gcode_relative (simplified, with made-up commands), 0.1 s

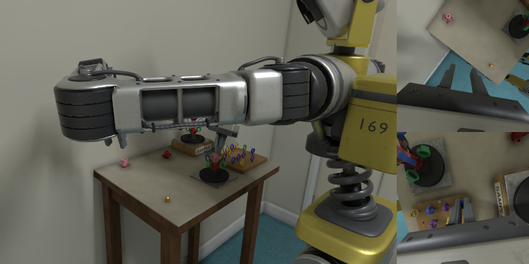R 476 -123 41, -2 34 -94, 100 6 0, 7. L 485 297 173, 17 -30 -94, -88 -48 0, 36. Base. Camera -187 648 454, 67 -67 -31, -70 -72 5

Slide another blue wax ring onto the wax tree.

T1 G91 G1 X-2.0 Y1.1 Z15.2 A-0.5 B0.0 C0.5 S6.8
